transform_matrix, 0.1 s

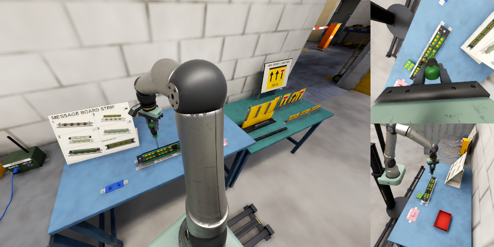R 497 -61 256, 0 0 -100, 90 44 0, 31. Base. Camera 0 100 713, 61 -44 -66, -59 -81 0
matrix: -0.440 0.898 0.004 0.497 0.898 0.440 -0.004 -0.061 -0.005 0.002 -1.000 0.256; gripper: 0.031
base: 0.000 0.000 0.000

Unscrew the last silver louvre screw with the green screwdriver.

matrix: 0.015 1.000 0.002 0.503 1.000 -0.015 -0.005 -0.031 -0.005 0.002 -1.000 0.256; gripper: 0.022
